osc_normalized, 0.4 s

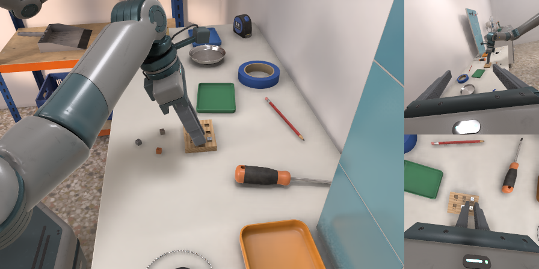R 709 -98 31, 34 -1 -94, -3 -100 0, 15. L 599 418 262, 45 -88 -14, -89 -43 -18, 128. Camera 660 -626 473, 8 76 -64, 99 -12 -2

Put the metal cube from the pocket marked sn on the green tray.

[0.000, 0.002, 0.002, 0.000, 0.000, 0.000, 0.84, 0.000, 0.000, 0.000, 0.000, 0.000, 0.000, -1.00]
